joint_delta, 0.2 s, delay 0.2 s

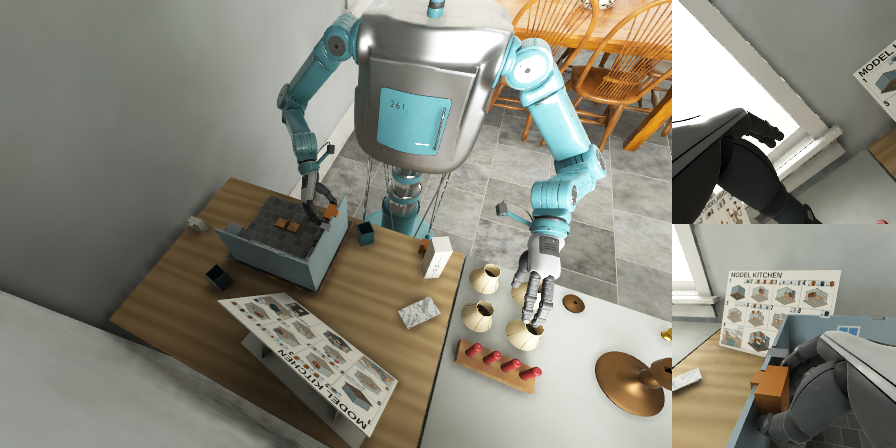R joints 3 44 -24 126 31 -46 67, 416 -144 183, 11 68 -72, 99 -15 1, 45, tips 15 17 124, 23 76 125, 6 76 125. L joints 16 47 -7 119 16 -57 37, 546 359 303, 52 5 -85, -85 -8 -52, 96, tips 15 12 123, 21 -106 124, 4 -106 125. Torso joints 390. Base. Camera 885 132 917, -50 -27 -82, -40 91 -6

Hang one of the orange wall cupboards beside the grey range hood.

R481488503487465550483485t501514498i500494499m500494498 L500500500500500500500500 B500500500
